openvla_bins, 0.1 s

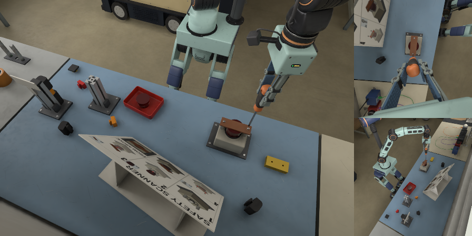R 245 -66 584, 0 53 85, 2 -85 53, 32. Base. Camera 1573, 0 -53 -84

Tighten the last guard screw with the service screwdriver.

128 128 128 128 105 93 1 128 128 128
